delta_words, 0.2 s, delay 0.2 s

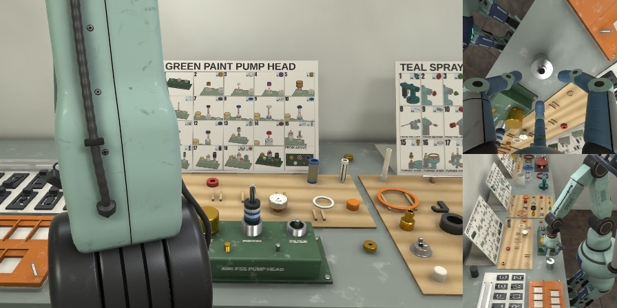R -192 403 554, 1 100 1, -19 -1 98, 66, tips 0 -41 143, 36 20 143, -35 20 143. Base. Camera 501, 0 45 89, 100 0 0

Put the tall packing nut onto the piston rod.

R left 14 down 18 near 2 ccw 15 open 1t500499501i500500500m500500500
